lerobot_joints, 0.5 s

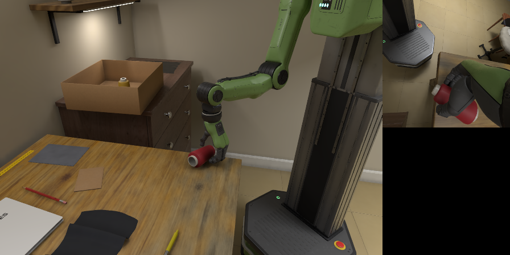R joints 16 -7 79 -97 -105, 462 -128 790, 14 -48 -87, -26 83 -50, 51, tips 15 14 124, 21 80 126, 4 79 125, -12 80 121. Torso joints 792. Camera 945 513 1322, -47 -74 -48, -84 53 0
{"j1.pos": 15.9, "j2.pos": -7.1, "j3.pos": 78.5, "j4.pos": -96.6, "j5.pos": -105.2, "grip.pos": 53, "thumb_x.pos": 15.0, "thumb_y.pos": 14.0, "thumb_z.pos": 124.2, "index_x.pos": 20.7, "index_y.pos": 80.3, "index_z.pos": 125.8, "middle_x.pos": 4.0, "middle_y.pos": 79.3, "middle_z.pos": 125.4, "ring_x.pos": -12.4, "ring_y.pos": 80.1, "ring_z.pos": 121.5, "t1.pos": 791.6}

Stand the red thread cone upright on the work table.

{"j1.pos": 15.7, "j2.pos": -7.1, "j3.pos": 78.3, "j4.pos": -95.9, "j5.pos": -105.7, "grip.pos": 27, "thumb_x.pos": 16.0, "thumb_y.pos": 34.2, "thumb_z.pos": 121.3, "index_x.pos": 20.7, "index_y.pos": 66.3, "index_z.pos": 123.8, "middle_x.pos": 4.0, "middle_y.pos": 70.6, "middle_z.pos": 124.4, "ring_x.pos": -12.3, "ring_y.pos": 69.8, "ring_z.pos": 121.5, "t1.pos": 791.5}
